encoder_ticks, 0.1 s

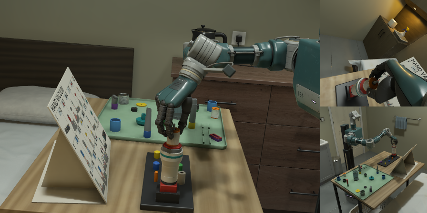R joints 86 9 -76 87 58 -79 48, 571 167 208, 0 -1 -100, 87 49 0, 24, tips 15 26 124, 24 64 126, 6 66 125, -10 43 56, -22 41 51. Torso joints 649. Base. Camera 880 1192 615, -24 -92 -31, -97 23 7
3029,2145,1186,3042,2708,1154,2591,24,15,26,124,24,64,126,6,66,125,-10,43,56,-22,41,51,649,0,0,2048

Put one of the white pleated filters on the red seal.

3030,2145,1187,3042,2709,1153,2590,26,15,25,124,24,65,125,6,67,125,-10,43,56,-21,41,52,649,0,0,2048
